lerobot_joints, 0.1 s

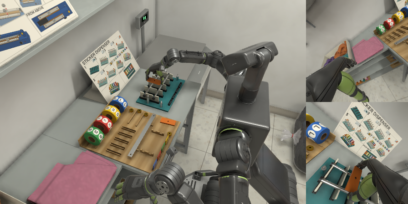R joints 49 64 -40 113 51 -83 47, 498 -335 885, 0 0 -100, 99 -17 0, 81, tips 15 0 124, 23 98 126, 7 96 125, -10 41 60, -21 40 54. L joints 140 107 -100 125 -91 95 -161, 310 439 1020, -1 0 -100, -100 0 1, 96, tips 15 12 123, 21 -106 124, 4 -106 125, -13 -107 122, -28 -104 102. Torso joints 327. Base. Camera 147 783 1792, 23 -70 -68, -95 -31 0
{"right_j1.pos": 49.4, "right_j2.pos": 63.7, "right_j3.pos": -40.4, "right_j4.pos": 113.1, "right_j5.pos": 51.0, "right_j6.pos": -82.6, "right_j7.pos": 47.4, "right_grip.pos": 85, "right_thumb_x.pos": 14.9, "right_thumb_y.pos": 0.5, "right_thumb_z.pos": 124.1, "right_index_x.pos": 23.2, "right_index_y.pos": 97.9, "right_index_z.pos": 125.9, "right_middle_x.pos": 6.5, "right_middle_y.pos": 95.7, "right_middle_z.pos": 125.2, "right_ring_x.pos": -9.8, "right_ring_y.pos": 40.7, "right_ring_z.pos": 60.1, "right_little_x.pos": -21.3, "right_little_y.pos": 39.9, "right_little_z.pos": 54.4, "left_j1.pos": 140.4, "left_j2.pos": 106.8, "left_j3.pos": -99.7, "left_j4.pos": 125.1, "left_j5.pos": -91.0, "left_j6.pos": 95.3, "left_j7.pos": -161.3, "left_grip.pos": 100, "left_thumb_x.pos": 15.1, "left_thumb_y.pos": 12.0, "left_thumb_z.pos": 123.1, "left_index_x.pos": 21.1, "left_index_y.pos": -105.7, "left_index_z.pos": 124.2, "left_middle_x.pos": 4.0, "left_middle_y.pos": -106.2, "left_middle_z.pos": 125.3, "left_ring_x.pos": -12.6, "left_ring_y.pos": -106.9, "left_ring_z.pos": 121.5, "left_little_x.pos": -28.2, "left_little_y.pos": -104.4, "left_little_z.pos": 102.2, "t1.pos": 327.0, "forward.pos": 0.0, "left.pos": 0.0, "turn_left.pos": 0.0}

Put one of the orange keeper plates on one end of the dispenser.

{"right_j1.pos": 45.8, "right_j2.pos": 71.2, "right_j3.pos": -37.3, "right_j4.pos": 109.2, "right_j5.pos": 57.6, "right_j6.pos": -74.7, "right_j7.pos": 39.2, "right_grip.pos": 70, "right_thumb_x.pos": 14.4, "right_thumb_y.pos": 5.4, "right_thumb_z.pos": 124.5, "right_index_x.pos": 23.1, "right_index_y.pos": 97.9, "right_index_z.pos": 125.9, "right_middle_x.pos": 6.6, "right_middle_y.pos": 90.1, "right_middle_z.pos": 125.2, "right_ring_x.pos": -9.9, "right_ring_y.pos": 40.9, "right_ring_z.pos": 60.0, "right_little_x.pos": -20.9, "right_little_y.pos": 39.9, "right_little_z.pos": 54.2, "left_j1.pos": 140.4, "left_j2.pos": 106.8, "left_j3.pos": -99.7, "left_j4.pos": 125.2, "left_j5.pos": -91.0, "left_j6.pos": 95.3, "left_j7.pos": -161.3, "left_grip.pos": 100, "left_thumb_x.pos": 15.0, "left_thumb_y.pos": 12.0, "left_thumb_z.pos": 123.1, "left_index_x.pos": 21.1, "left_index_y.pos": -105.6, "left_index_z.pos": 124.2, "left_middle_x.pos": 4.0, "left_middle_y.pos": -106.2, "left_middle_z.pos": 125.3, "left_ring_x.pos": -12.6, "left_ring_y.pos": -106.9, "left_ring_z.pos": 121.5, "left_little_x.pos": -28.2, "left_little_y.pos": -104.4, "left_little_z.pos": 102.2, "t1.pos": 327.1, "forward.pos": -0.2, "left.pos": 0.1, "turn_left.pos": 0.0}
